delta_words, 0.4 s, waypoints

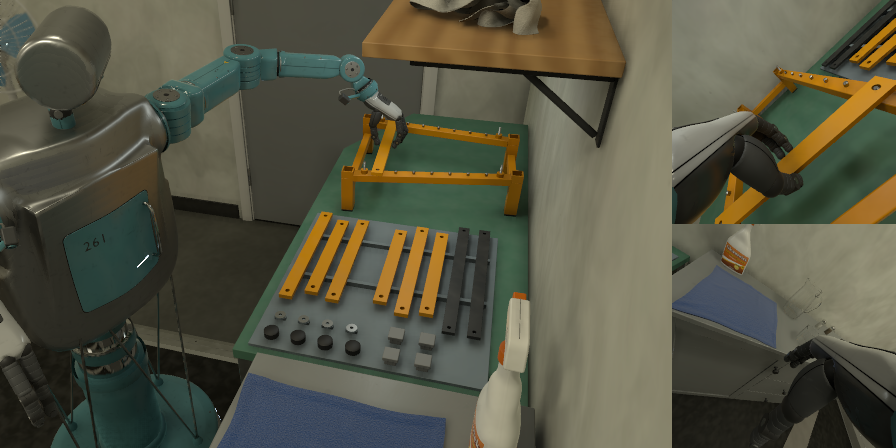R -400 589 500, 0 100 0, 72 0 -69, 96, tips 15 -12 123, 21 106 124, 4 106 125. L 134 729 1458, 0 100 1, -98 0 21, 33, tips 14 -22 125, 24 -70 126, 6 -70 125. Base. Camera 852, 0 57 82, 100 1 0

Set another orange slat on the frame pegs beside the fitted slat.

R right 0i500500500 L up 11 close 1t501499500i500500500m500499500
